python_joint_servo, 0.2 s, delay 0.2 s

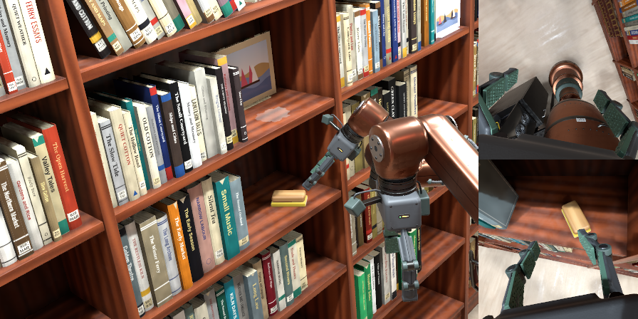R joints 117 -6 116 136 121 78 89, 533 -500 129, 61 -23 -75, -37 -93 -1, 77. L joints 112 77 -61 114 130 -110 71, 432 237 289, 0 0 -100, 0 -100 0, 138. Torso joints 481. Camera 629 1240 1027, 6 -90 -42, -99 0 -13
right.servo_j([2.037, -0.105, 2.019, 2.370, 2.108, 1.358, 1.559])
right.gripper.move(0.077)
left.servo_j([1.951, 1.346, -1.064, 1.984, 2.276, -1.918, 1.247])
left.gripper.move(0.138)
torso.move(0.481)

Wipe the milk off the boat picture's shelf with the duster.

right.servo_j([2.122, -0.178, 1.950, 2.375, 1.876, 1.325, 1.732])
left.servo_j([1.951, 1.347, -1.063, 1.985, 2.276, -1.917, 1.247])
